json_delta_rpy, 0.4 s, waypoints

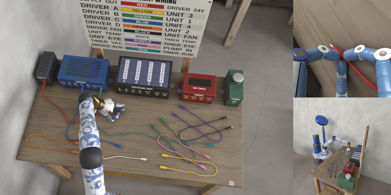R 632 15 6, 17 -54 -82, -24 79 -57, 9, tips 0 -13 132, 11 5 133, -11 5 132. Base. Camera 62 -194 1478, 41 5 -91, 12 -99 0

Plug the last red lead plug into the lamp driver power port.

{"arm": {"position": {"x": 0.5, "y": -0.3, "z": 38.1}, "rotation": {"roll": -0.1, "pitch": 0.0, "yaw": 0.0}, "grip": 0.00, "thumb": {"thumb_x": 0.0, "thumb_y": 5.8, "thumb_z": -2.2}, "index": {"index_x": -7.7, "index_y": -3.2, "index_z": -4.8}, "middle": {"middle_x": 7.7, "middle_y": -3.3, "middle_z": -4.8}}, "base": {"forward": 0.2, "left": 0.0, "turn_left": 0.0}}
